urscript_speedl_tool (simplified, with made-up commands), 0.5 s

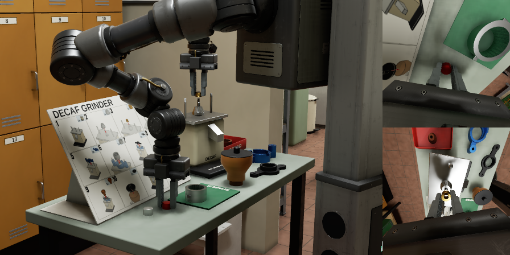R 24 264 1756, 0 100 -1, 95 0 -32, 21. L -61 494 1372, 0 100 0, 95 0 -32, 24. Base. Camera 510, 0 21 98, 100 0 0

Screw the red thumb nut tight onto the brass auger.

right: speedl(in_tool([0.001, -0.001, 0.022, 0.00, 0.00, 0.00]), a=5)
right: rq_move(221)
left: speedl(in_tool([0.000, 0.000, 0.000, 0.00, 0.00, 0.00]), a=5)
left: rq_move(223)
set_base([0.000, 0.000, 0.000])
